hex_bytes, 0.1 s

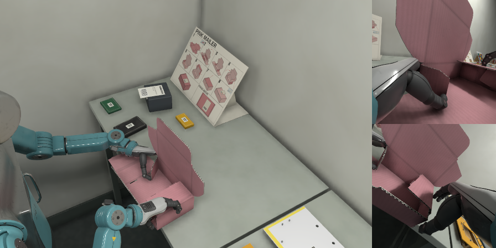R -67 971 642, 30 94 18, 81 -35 48, 80, tips 15 -1 124, 21 94 125, 4 94 125. L -98 1017 863, 41 51 -76, -91 32 -28, 59, tips 19 -10 120, 22 -84 125, 4 -84 125. Base. Camera 1037, 0 66 75, 100 0 0

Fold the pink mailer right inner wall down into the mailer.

8157D17D78008008002CD8008008008008008008008008007EC80480381A7E481152C800800800800800800800800800800800800
